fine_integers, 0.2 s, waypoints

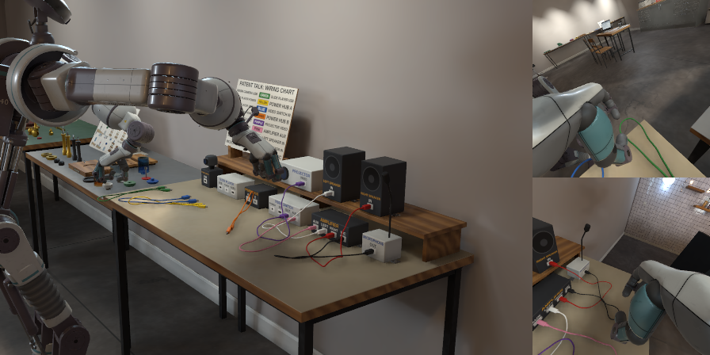R 579 -513 1037, 25 0 -97, -1 -100 0, 20, tips 24 30 133, 25 86 135, 9 54 93. L 413 328 866, 6 19 -98, 95 -31 0, 20, tips 24 -30 133, 25 -87 135, 9 -54 93. Base. Camera -582 -2102 1571, 57 78 -26, 81 -59 0
57850,-51319,103688,31133,-139,4023,2020,2405,2978,13336,2525,8647,13526,884,5430,9256,41346,32781,86610,-24313,-17738,-2465,2018,2394,-2992,13336,2534,-8670,13502,884,-5430,9270,0,0,0

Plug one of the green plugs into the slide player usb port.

57876,-51314,103669,31130,-140,4015,2012,2391,2972,13336,2524,8641,13530,886,5419,9194,41480,32809,87611,-24269,-17734,-2447,2032,2399,-2981,13338,2540,-8654,13496,885,-5432,9283,0,-5,0
